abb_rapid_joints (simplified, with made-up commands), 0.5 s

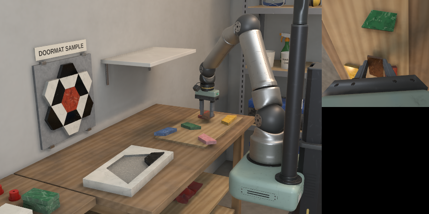R joints 43 25 7 108 -4 47 -117, 423 -300 909, 0 0 -100, 99 -14 0, 43. Torso joints 470. Camera -307 1464 1490, 47 -84 -28, -88 -48 -2
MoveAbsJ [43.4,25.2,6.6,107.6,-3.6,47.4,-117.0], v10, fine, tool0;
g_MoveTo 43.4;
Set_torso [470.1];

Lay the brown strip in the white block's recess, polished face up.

MoveAbsJ [26.7,15.7,5.2,116.4,-2.1,48.1,-77.3], v300, fine, tool0;
g_MoveTo 33.4;
